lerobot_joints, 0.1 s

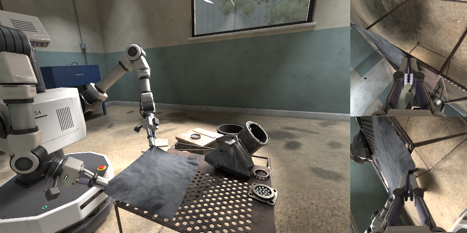R joints 137 -11 136 142 -57 -79, 514 -102 444, 60 52 -61, -49 -35 -79, 1. L joints 140 25 129 105 -30 55, 515 201 447, 45 -62 -64, 20 77 -61, 1. Torso joints 126. Camera 957 -412 814, -43 85 -30, 90 43 -6
{"right_j1.pos": 137.1, "right_j2.pos": -10.7, "right_j3.pos": 136.3, "right_j4.pos": 141.7, "right_j5.pos": -57.3, "right_j6.pos": -78.7, "right_grip.pos": 1, "left_j1.pos": 139.6, "left_j2.pos": 25.3, "left_j3.pos": 128.5, "left_j4.pos": 105.1, "left_j5.pos": -29.9, "left_j6.pos": 55.2, "left_grip.pos": 1, "t1.pos": 125.5}

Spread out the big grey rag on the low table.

{"right_j1.pos": 141.5, "right_j2.pos": -8.8, "right_j3.pos": 133.9, "right_j4.pos": 131.8, "right_j5.pos": -49.3, "right_j6.pos": -69.7, "right_grip.pos": 0, "left_j1.pos": 142.0, "left_j2.pos": 24.8, "left_j3.pos": 125.9, "left_j4.pos": 92.2, "left_j5.pos": -27.8, "left_j6.pos": 70.2, "left_grip.pos": 0, "t1.pos": 125.6}
